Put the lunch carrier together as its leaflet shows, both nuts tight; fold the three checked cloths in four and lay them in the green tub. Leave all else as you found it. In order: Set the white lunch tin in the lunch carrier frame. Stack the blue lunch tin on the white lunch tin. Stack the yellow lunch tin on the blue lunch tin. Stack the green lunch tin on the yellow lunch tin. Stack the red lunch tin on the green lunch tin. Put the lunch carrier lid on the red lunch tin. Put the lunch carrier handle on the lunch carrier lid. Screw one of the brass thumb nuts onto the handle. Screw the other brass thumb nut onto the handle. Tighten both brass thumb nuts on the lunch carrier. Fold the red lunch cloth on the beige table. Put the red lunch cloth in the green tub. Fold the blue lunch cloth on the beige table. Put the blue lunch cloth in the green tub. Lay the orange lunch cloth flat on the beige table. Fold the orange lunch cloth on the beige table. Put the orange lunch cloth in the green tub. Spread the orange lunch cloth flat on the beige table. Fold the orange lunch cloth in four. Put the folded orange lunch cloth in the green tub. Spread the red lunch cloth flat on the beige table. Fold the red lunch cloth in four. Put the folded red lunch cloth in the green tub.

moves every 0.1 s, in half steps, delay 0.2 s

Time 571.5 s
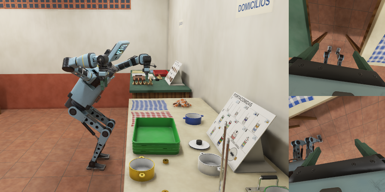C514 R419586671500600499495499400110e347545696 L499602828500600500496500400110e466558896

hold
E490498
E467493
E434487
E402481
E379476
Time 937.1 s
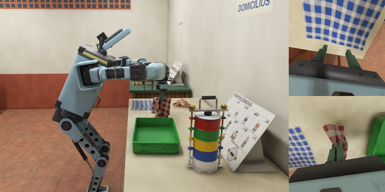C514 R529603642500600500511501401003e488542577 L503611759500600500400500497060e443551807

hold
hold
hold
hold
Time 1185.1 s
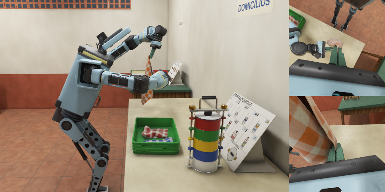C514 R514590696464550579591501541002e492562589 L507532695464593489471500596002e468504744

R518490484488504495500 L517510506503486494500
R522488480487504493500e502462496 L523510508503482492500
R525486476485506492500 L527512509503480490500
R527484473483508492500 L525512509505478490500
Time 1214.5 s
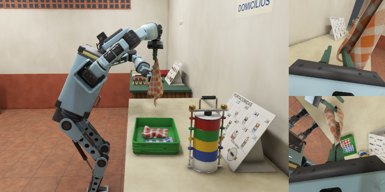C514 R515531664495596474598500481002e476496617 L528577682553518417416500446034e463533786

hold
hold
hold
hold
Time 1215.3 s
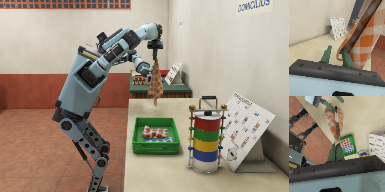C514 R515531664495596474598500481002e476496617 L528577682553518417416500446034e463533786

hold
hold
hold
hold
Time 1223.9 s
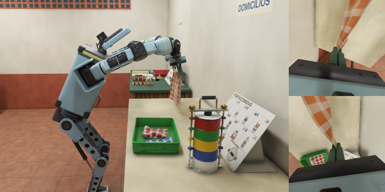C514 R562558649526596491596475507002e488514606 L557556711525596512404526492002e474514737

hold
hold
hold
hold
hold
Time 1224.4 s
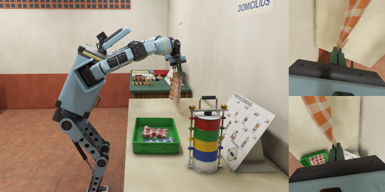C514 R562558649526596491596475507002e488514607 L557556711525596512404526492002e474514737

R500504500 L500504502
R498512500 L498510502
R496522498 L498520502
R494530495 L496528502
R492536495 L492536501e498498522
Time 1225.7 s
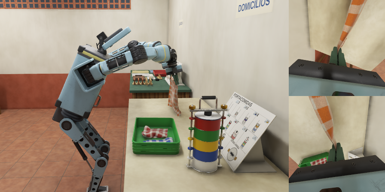C514 R554576647526596491596474507002e488518595 L549573712525596513404526492002e472513750

R470534497 L472534499
R470532497500500498500 L472532497500500498500
R470532497500500498500 L472532497e493490511
R470534497500500498500 L470532497500500498500e493492511
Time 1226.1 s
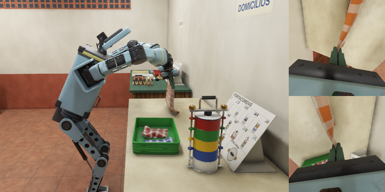C514 R547583647527596491596473508002e487518591 L543580712526596512404527493002e471513754

R470534499500500498500 L470532499e498506520
R468534499500500498500 L470534499500500498500e502516524
R470530497500500496500 L472530499500500496500e500510520
R468532497500500496500 L470532499e499504512
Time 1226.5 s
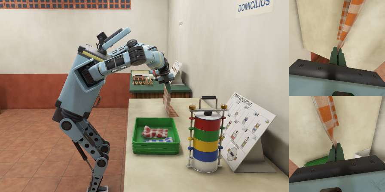C514 R541590646529595491596471508002e486519587 L537587711528595513404529493002e470513758

R468530499500500496500 L470530497500500498500
R468530497500500496500 L470530497500500496500
R468530497 L472528497500502496500
R468530497500500496500 L470528499500502496500
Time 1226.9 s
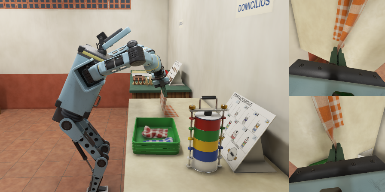C514 R534597646532594491595468507002e486520585 L530594711530595513405531493002e470514760

R468530497 L470530499500500496500e501510510
R468530497500500496500 L470530499500500496500e505520515
R470530499500500496500 L470530497500500496500e505518513
R470530499501500494500 L470530497500500496500e504510504
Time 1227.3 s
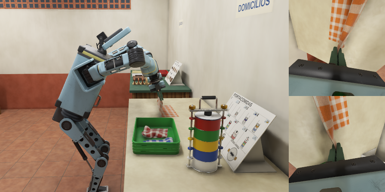C514 R527604645535593492594466507002e486522583 L524601710533593513406534493002e470516763

R468530497501498494500 L470532499500500496500e502506500
R466530496501500494500e502506498 L468532499500500496500
R466528496501500494500 L470528497501500494500
R468528499501500494500e507524495 L470528497501500494500
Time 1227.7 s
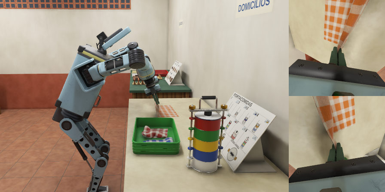C514 R521610645538592492592462507002e486523583 L518607710536593513407537493002e470517763

R468530497501500494500e509542491 L470532499501500494500
R468530497501500494500e508536497 L470530497501500494500
R468530499501500494500 L470530497501500494500
R466530498500500496500 L468532499500500496500
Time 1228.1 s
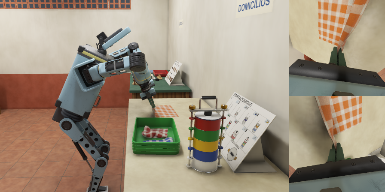C514 R513617644543590492590458507002e488530582 L510613709540590514409541493002e472519762

R466526496501500494500 L470526499501500494500
R464526496 L468528499501500494500
R464526496500500496500 L468530497500500496500e512536501
R464524498498500496500e508538503 L468528499500500496500e509544509
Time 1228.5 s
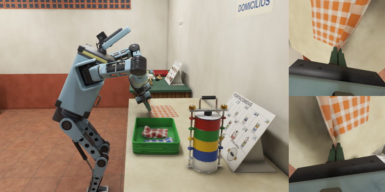C514 R507622643546589493589454507002e489534583 L504619709543589514411545493002e473522761

R464524498500500496500e506548499 L468526499500500496500e512538503
R468524497500500496500e506540501 L468526499500500496500e509530493
R474518497e504528504 L468524497500500496500
R482514498500500498500e503516506 L470524497500500496500
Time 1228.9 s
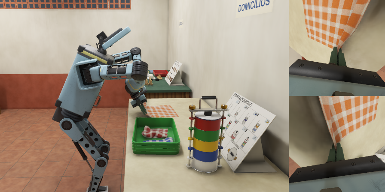C514 R498629643549587493587452506002e491543583 L496626708546588514412547493002e476531761

R488510499e503508506 L474522499
Re502504502 L482514500500500498500
L490506499
hold
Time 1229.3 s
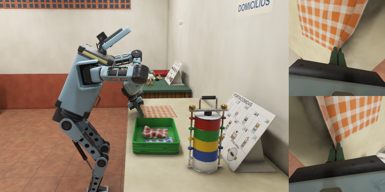C514 R494631642550586493587451506002e491546584 L490631708548586514413550493002e478536759

L498502500
hold
hold
hold
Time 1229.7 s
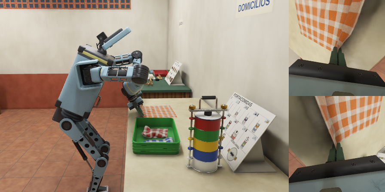C514 R494631642550586493587451506002e491546584 L489632708549586514414550493002e478536758

R500496500500500498531 L502496500500500500531
R500494500 L502494500
R498496500 L498496500
R496498500 L496498500
R496496500500500502500 L496496500
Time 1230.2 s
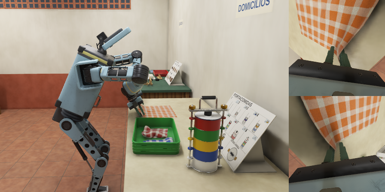C514 R494631642550586493586450506031e491546584 L489631708549586514414550493032e478536758

R496494500 L496492500
R496488500 L494486499500500502500
R494480499500500502500 L492478499500500504500
R492472499500500504500 L492470499500500504500
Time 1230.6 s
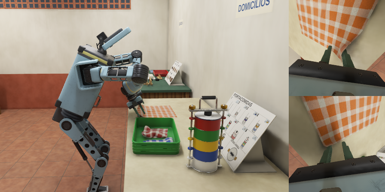C514 R493630642550587493587451507033e491545584 L488629707548586514413550493033e478535758

R492470499501500506519 L492468499497500506519
R498468500501500508500 L500466500497500512500
R504468502501498512500 L510466501496502516500
R514468503502498518500 L520466502496502522500e477462530
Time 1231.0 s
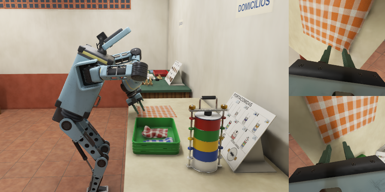C514 R492623642546589494589455506051e490540581 L487622707543589513411544493050e475529762

R522470502502500522500e483466474 L528470501493502525500
R530476505502500522500e486472482 L536480500493502525500e486486517
R537484512504498523500e491484489 L544492503494500523500e494506521
R541496516504498523500 L550508505494500521500e502528518
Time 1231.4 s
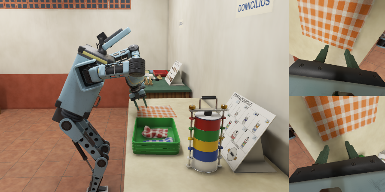C514 R496616643532595495595468507052e486533576 L493616707527596509404528493052e471522768

R544504519504500521500 L556518506494502519500e507532507
R546516523502500518500 L556526506494502519500e510532501
R550522523502500516500 L556526506494500517500
R552522525502498516500 L552522505494500516500
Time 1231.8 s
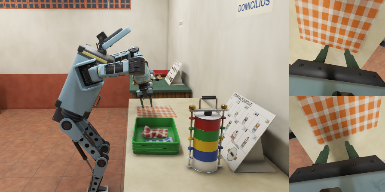C514 R504617646518598497598482507052e487533577 L503619708513599504401514492052e471527770

R548524523502498516500 L542522506497502514500
R542518522503500514500 L530514503497502510500
R534516518501500510500 L518508502
R525510513501500506500 L508504501500500502500
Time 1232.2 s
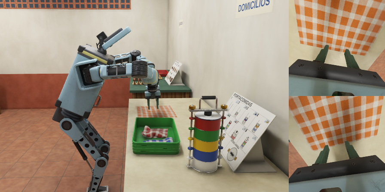C514 R516622652504600499600496507052e491540585 L514623710501600500400501493052e474536768

R515506508502500504500
hold
R502502500
hold
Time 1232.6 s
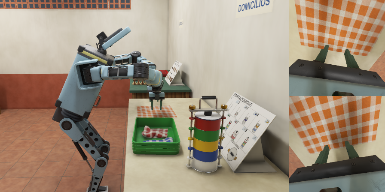C514 R520623654500600500600500507052e492542588 L515624710500600500400500493052e475537768

hold
R500504500 L500504500
R500508498 L500508500
R502516496 L500518500
R503524494 L498526500
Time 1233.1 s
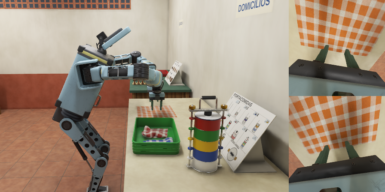C514 R520624654500600500600500507052e492543588 L514625710500600500400500493052e475537768

R503532494e503510506 L496532500
R503532494 L498532498e505512492
R502528496 L498530498
R502526496 L500524500
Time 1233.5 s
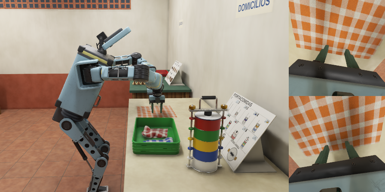C514 R520630653500600500600500507052e493545588 L514631710500600500400500493052e476541767

R502520498 L500520500
R500514500 L500514500
R500508500 L500508500
R500504500 L500504500
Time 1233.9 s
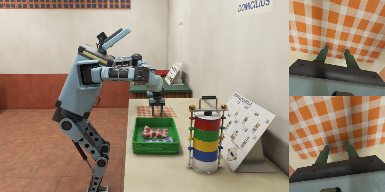C514 R521635652500600500600500507052e493548589 L514636709500600500400500493052e476544766

L500502500
hold
R500502500
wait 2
L500502500
R500504500
L500502500
hold
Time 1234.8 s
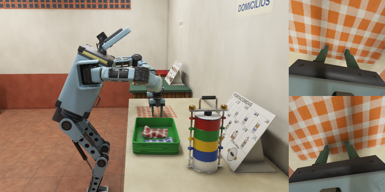C514 R521635652500600500600500507052e493548589 L514636709500600500400500493052e477544766

hold
R500504500500500502490 L500502500500500500490
R500504500500500502490 L500502500500500500490
R500504500500500500490
L502502500500500500503
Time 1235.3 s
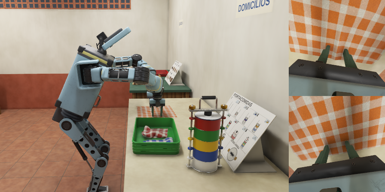C514 R521635652500600500600500507045e493548589 L514636709500600500400500493042e477544766

R498504500500500502493 L502502500500500500493
L500502500500500500490
hold
hold
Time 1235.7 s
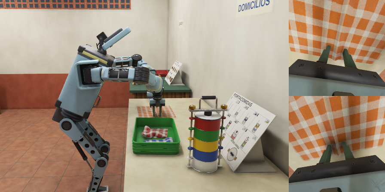C514 R521635652500600499600500507035e493548589 L514636709500600500400500493035e477544766

R500504500500500500492 L500502500500500500493
hold
hold
hold
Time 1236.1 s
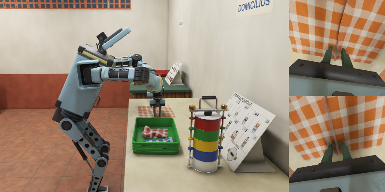C514 R521635652500600499600500507027e493548589 L514636709500600500400500493028e477544766

R498504500500500502493 L500502500500500500492
hold
hold
hold
R500504500500500500492 L502502500500500500492
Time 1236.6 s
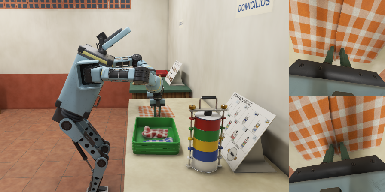C514 R521635652500600499600500507021e493548589 L514636709500600500400500493020e477544766

hold
hold
hold
R498504500500500500495 L500502500500500498495
hold
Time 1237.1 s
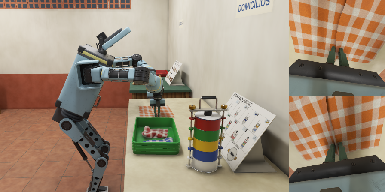C514 R521635652500600499600500507013e493548589 L514636709499600500400500493012e477544765

L500502500500500500504
R500504500502500502503
hold
L502502500500500500497
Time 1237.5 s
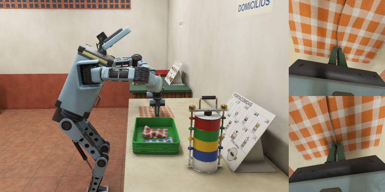C514 R521635652501600499600500507006e493548589 L514636709500600500400500493006e477544766

hold
R500504500500500500495
hold
hold
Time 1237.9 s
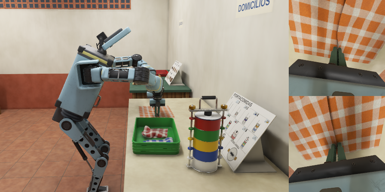C514 R521635652500600500600500507008e493549589 L514636709500600500400500493002e477544766

hold
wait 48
R500496500 L500494500
R500488500 L500486500
R500472500 L500470500
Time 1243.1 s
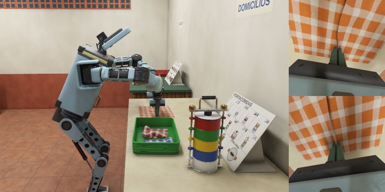C514 R521635652500600500600500507002e493549589 L514636709500600500400500493002e477544766

R500456500 L500456500e493470507
R500446500 L500446500e493464505
R500440500 L500440500e491466509
R500440498 L498440500e491466507
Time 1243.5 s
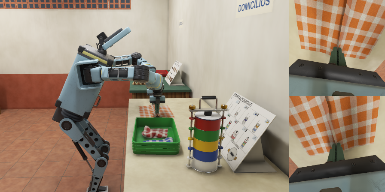C514 R521626653500600500600500507002e492544587 L514627710500600500400500493002e475538767

R502438500 L500436500
R500442500e494468497 L498438500
R502438500e494466499 L500436500
R504440502498498500500e494468499 L500440500500498500500
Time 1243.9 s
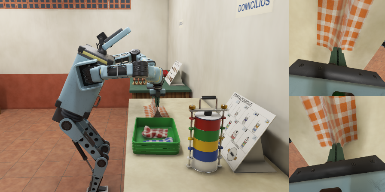C514 R521613652500600500600500507002e491537585 L514613709500600500400500493002e473531769

R508448505498494500500e498476504 L500448502500494502500
R519456510500488500500e503484512 L500456504500490500500
R529466515500484502500e506492521 L499466508500484500500
R536478520500480502500e511500529 L497478510500480500500
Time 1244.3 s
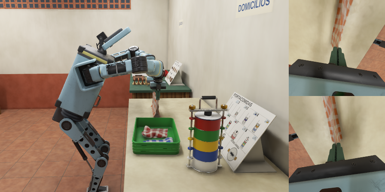C514 R523601654500600500599500512002e490531586 L514601710500600500401500488002e471525770

R542484522500476500500e510500535 L497484510500476500500
R544488525500474498500 L497488510500474500500
R546490525500474498500 L499488510500474500500
R545494527500474500500 L497494510500474502500
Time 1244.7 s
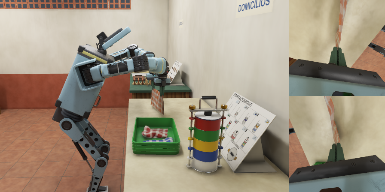C514 R531597658499600499596501529002e492531594 L513597712500600500404500471002e469522772

R543498529500472500500 L499496508500474500500
R543500529500472498500 L499498506500474500500
R543500531500474498500 L500500504500474500500
R541502530500476498500 L500502504500474500500
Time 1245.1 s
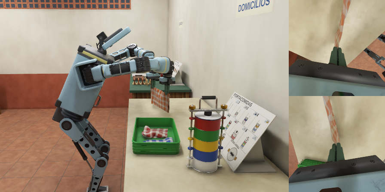C514 R541596664499600499588501548002e494535605 L513596714500600500412500453002e468521773

R541504530500474498500 L502502504500474500500e498494498
R541504532500474500500 L502502502500474500500
R539504534500474500500 L502504500500474500500
R535504532500476498500 L502504500498476500500
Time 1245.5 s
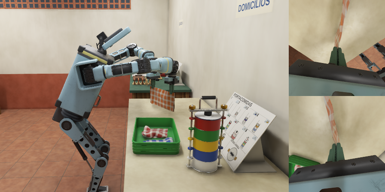C514 R549596670499600499578501562002e495538614 L513597714500600501421500438002e468520773

R530506525500480498500 L502504500498480500500
R522502518500486498500 L502502500500486500500
R513502511500492500500 L500502500500492500500
R506500505500496500500 L500500500500496500500
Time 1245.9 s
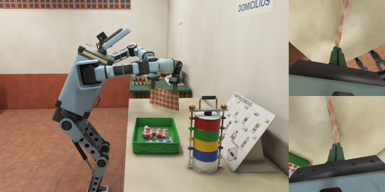C514 R556597676499600500567501574002e493543631 L513598714500600500433500426002e468520773

Le498492496
L500500500
hold
hold
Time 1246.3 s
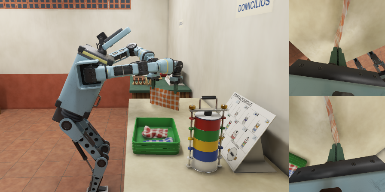C514 R557597677499600499565501576002e491544638 L514598715500600500435500424002e468520772

hold
hold
hold
hold
hold
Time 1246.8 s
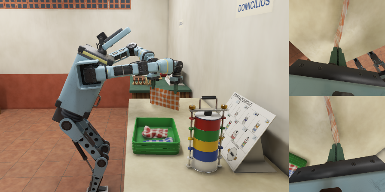C514 R557597677500600499565501576002e491544638 L513598715500600500435500424002e467519772

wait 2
R500504498 L500504500
R500510498 L498508498
R498516498 L496516496
R494520495 L496522496
R491524489502500498500 L491524491502500498500
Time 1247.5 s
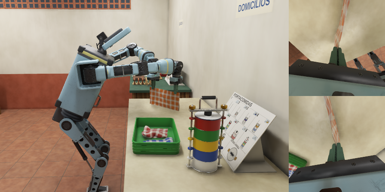C514 R557598677500600499565501576002e491545638 L513599714500600500435500424002e468520772

R488524485504500496500e515490431 L488524485504500496500
R484520478506500497500 L482520478504500496500
R480516476506500497500 L480516478507500495500
R478516478507500495500 L480518478507500495500
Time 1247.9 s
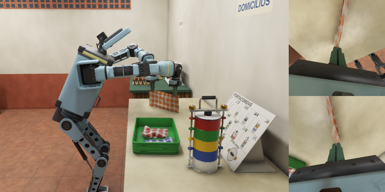C514 R555604674502600501565498576002e495544624 L511604712502600502435503424002e469521769

R480516478507500495500 L480520478507500495500
R482522478509500495500 L482524478507500495500
R482526480509500495500 L484526480507500493500
R484526482507500493500 L484526482507500493500e509496467
